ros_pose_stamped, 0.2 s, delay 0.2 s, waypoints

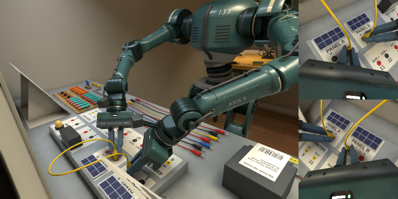R 659 21 57, 44 46 -77, 73 -68 1, 13. L 659 104 53, 47 -48 -74, -72 -70 -1, 12. Base. Camera 849 413 397, -60 -70 -39, -73 68 -7
right_pose: {position: {x: 0.6589, y: 0.0210, z: 0.0572}, orientation: {x: -0.862, y: -0.377, z: -0.312, w: 0.129}}
right_gripper: {position: 0.0127}
left_pose: {position: {x: 0.6589, y: 0.1039, z: 0.0533}, orientation: {x: 0.859, y: -0.364, z: 0.333, w: 0.136}}
left_gripper: {position: 0.0122}
base: {forward: 0.0000, left: 0.0000, turn_left: 0.000}

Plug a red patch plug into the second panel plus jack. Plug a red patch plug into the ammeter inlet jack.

right_pose: {position: {x: 0.6465, y: 0.0058, z: 0.0872}, orientation: {x: -0.863, y: -0.376, z: -0.309, w: 0.132}}
right_gripper: {position: 0.0232}
left_pose: {position: {x: 0.6459, y: 0.1144, z: 0.0828}, orientation: {x: 0.861, y: -0.365, z: 0.326, w: 0.134}}
left_gripper: {position: 0.0232}
base: {forward: -0.0006, left: 0.0004, turn_left: 0.000}
